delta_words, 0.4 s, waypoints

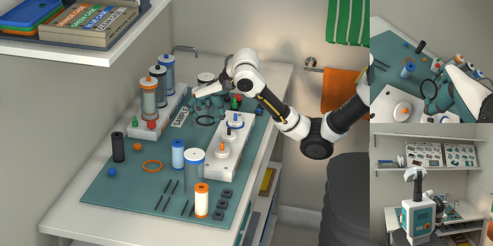R 54 926 1574, -3 100 0, -93 -3 37, 31, tips 15 15 114, 16 78 115, 7 45 63, -10 42 56, -22 41 51. Base. Camera 1889, 0 51 86, 100 1 0

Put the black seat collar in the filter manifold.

R right 60 down 13 away 38 tipaway 0 close 16t503524493i503477491m500499501r499501500l501500500 B500500500
